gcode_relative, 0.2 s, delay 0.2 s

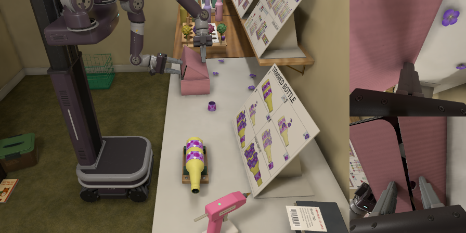R 445 -4 91, 96 4 -27, -27 -2 -96, 46. L 572 12 118, 3 -54 -84, 100 5 0, 0. Base. Camera 529 -1417 777, -7 82 -57, 100 5 -5

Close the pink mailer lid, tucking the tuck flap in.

T1 G91 G1 X-0.8 Y-0.2 Z-6.2 A0.0 B-1.4 C-0.1 S46.3
T2 G91 G1 X-0.9 Y-0.1 Z-1.1
